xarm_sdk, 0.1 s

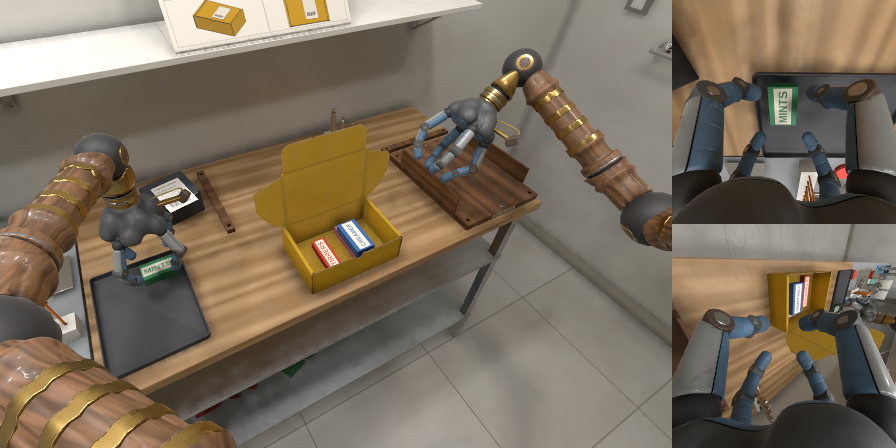R 701 -281 1043, 0 71 -70, 71 50 50, 64, tips 0 -42 179, 42 0 179, 0 42 179, -42 0 178. L 844 381 909, 0 -1 -100, -69 -73 1, 92, tips 0 55 179, 56 0 179, 0 -56 179, -57 0 179. Base. Camera 164 308 1607, 60 -36 -72, -49 -87 3
right.set_servo_cartesian([701.1, -280.8, 1043.3, 144.6, -30.2, 144.7])
right.set_gripper_position(278)
right.move_thumb(0.0, -41.6, 178.6)
right.move_index(41.8, -0.1, 178.6)
right.move_middle(0.5, 42.0, 178.7)
right.move_ring(-42.1, 0.1, 178.4)
left.set_servo_cartesian([844.2, 381.3, 909.2, 179.6, -0.1, -43.5])
left.set_gripper_position(401)
left.move_thumb(0.0, 55.4, 178.9)
left.move_index(55.8, 0.1, 178.7)
left.move_middle(-0.2, -56.3, 179.0)
left.move_ring(-56.9, -0.2, 178.5)
base.move(0.0, 0.0, 0.0)

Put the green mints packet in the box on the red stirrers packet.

right.set_servo_cartesian([700.6, -280.7, 1043.6, 144.5, -30.2, 144.8])
right.set_gripper_position(280)
right.move_thumb(0.0, -42.2, 178.5)
right.move_index(41.9, -0.1, 178.6)
right.move_middle(0.4, 42.2, 178.7)
right.move_ring(-42.2, 0.2, 178.4)
left.set_servo_cartesian([844.6, 380.2, 888.2, 179.8, -0.2, -43.5])
left.set_gripper_position(362)
left.move_thumb(0.0, 50.4, 178.9)
left.move_index(50.8, 0.1, 178.7)
left.move_middle(-0.2, -51.3, 179.0)
left.move_ring(-53.7, -0.3, 178.5)
base.move(-0.1, 0.0, 0.0)
